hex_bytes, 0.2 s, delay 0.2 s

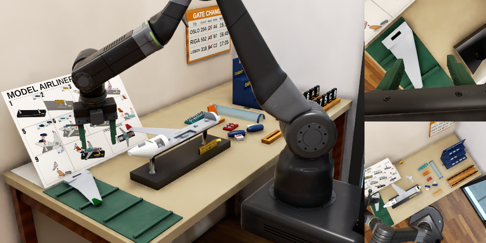R -249 463 1084, -3 99 14, 95 -1 30, 70. Base. Camera 596, -1 36 93, 100 4 0

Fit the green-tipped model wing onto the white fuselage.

7B37539328238246FF5DE800800800
